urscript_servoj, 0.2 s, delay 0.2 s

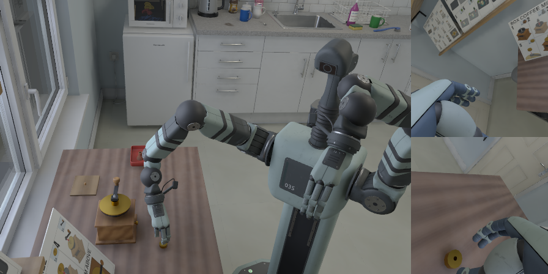R joints 129 18 -43 110 -61 -14 -78, 411 -337 60, -1 -1 -100, 56 83 -1, 41, tips 12 12 105, 20 65 105, 5 66 105, -9 34 55. L joints 170 9 52 74 75 -48 -33, 452 109 505, 0 0 -100, -100 0 0, 81, tips 13 10 103, 18 -89 104, 3 -89 105, -11 -90 102. Torso joints 647. Base. Camera 1088 230 1023, -71 -45 -54, -57 82 7
servoj([2.2576, 0.3200, -0.7420, 1.9194, -1.0678, -0.2523, -1.3539]) # right
rq_move(127) # right
set_thumb([0.012, 0.012, 0.105]) # right
set_index([0.020, 0.065, 0.105]) # right
set_middle([0.005, 0.066, 0.105]) # right
set_ring([-0.009, 0.034, 0.055]) # right
servoj([2.9620, 0.1623, 0.8989, 1.2980, 1.3014, -0.8393, -0.5765]) # left
rq_move(0) # left
set_thumb([0.013, 0.010, 0.103]) # left
set_index([0.018, -0.089, 0.104]) # left
set_middle([0.003, -0.089, 0.105]) # left
set_ring([-0.011, -0.090, 0.102]) # left
set_torso([0.647])
set_base([0.000, 0.000, 0.0000])

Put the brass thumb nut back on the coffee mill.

servoj([2.2033, 0.3428, -0.7128, 1.9015, -1.0579, -0.2181, -1.3752]) # right
rq_move(137) # right
set_thumb([0.012, 0.016, 0.105]) # right
set_index([0.020, 0.064, 0.105]) # right
set_middle([0.005, 0.064, 0.105]) # right
servoj([2.9608, 0.1604, 0.8983, 1.2959, 1.3011, -0.8399, -0.5769]) # left
set_base([0.000, 0.000, -0.0002])
